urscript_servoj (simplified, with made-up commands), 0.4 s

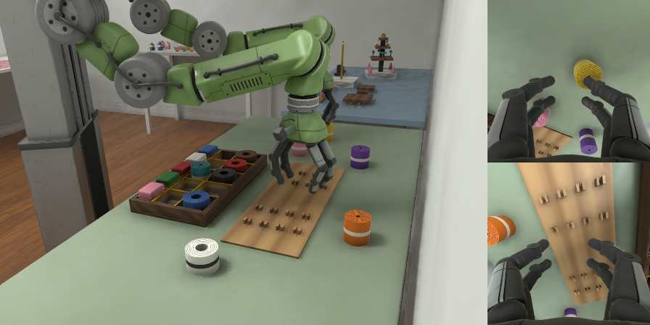R joints 11 -28 60 71 133 131 -14, 421 -258 75, 0 1 -100, -72 70 1, 60, tips 19 -38 146, 18 38 147, -18 38 146, -18 -38 146. L joints -4 9 44 45 42 -121 -135, 569 165 75, 0 0 -100, 100 0 0, 43, tips 18 30 146, 18 -29 146, -18 -30 147, -18 30 147. Torso joints 826. Base. Camera 230 -1030 439, 9 92 -38, 99 -11 -3
right: servoj([0.1866, -0.4928, 1.0555, 1.2463, 2.3245, 2.2838, -0.2408])
right: rq_move(134)
right: set_thumb([0.019, -0.038, 0.146])
right: set_index([0.018, 0.038, 0.147])
right: set_middle([-0.018, 0.038, 0.146])
right: set_ring([-0.018, -0.038, 0.146])
left: servoj([-0.0646, 0.1501, 0.7689, 0.7876, 0.7248, -2.1054, -2.3590])
left: rq_move(168)
left: set_thumb([0.018, 0.030, 0.146])
left: set_index([0.018, -0.029, 0.146])
left: set_middle([-0.018, -0.030, 0.147])
left: set_ring([-0.018, 0.030, 0.147])
set_torso([0.826])
set_base([0.000, 0.000, 0.0000])

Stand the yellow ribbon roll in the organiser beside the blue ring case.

right: servoj([0.3573, -0.1836, 0.9475, 1.0179, 2.3499, 2.2239, -0.2654])
right: rq_move(133)
right: set_middle([-0.018, 0.039, 0.146])
left: servoj([-0.0648, 0.1490, 0.7701, 0.7881, 0.7253, -2.1066, -2.3581])
left: set_index([0.018, -0.030, 0.146])
left: set_middle([-0.018, -0.030, 0.146])
left: set_ring([-0.018, 0.030, 0.146])
set_base([0.000, 0.000, -0.0001])
